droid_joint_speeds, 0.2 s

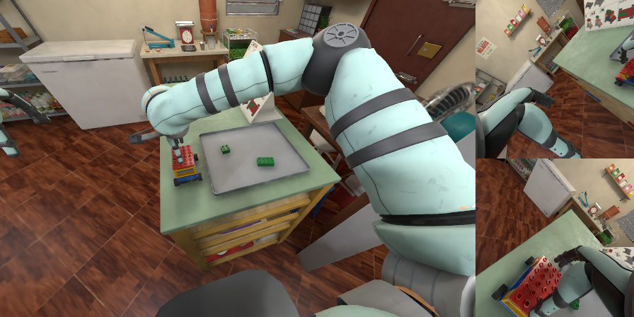R joints 118 32 -99 93 100 -76 112, 522 39 129, -8 0 -100, 100 3 -8, 81, tips 13 -7 104, 18 88 105, 3 88 105. L joints 76 84 -33 118 117 -110 87, 475 280 277, 0 0 -100, -100 0 0, 81, tips 13 10 103, 18 -89 104, 3 -89 105. Torso joints 239. Base. Head -17 41. Camera 142 -22 482, 63 -22 -74, -28 -96 4

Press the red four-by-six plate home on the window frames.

[-0.01, -0.01, 0.00, 0.00, -0.02, 0.01, 0.01, 0.28, 0.000, 0.026, 0.001, 0.000, -0.039, -0.002, 0.000, -0.036, 0.000, 0.00, 0.00, 0.00, 0.00, 0.00, 0.00, 0.00, 0.00, 0.000, 0.000, 0.000, 0.000, 0.000, 0.000, 0.000, 0.000, 0.000, 0.000, 0.000, 0.000, 0.00, 0.00, 0.00]
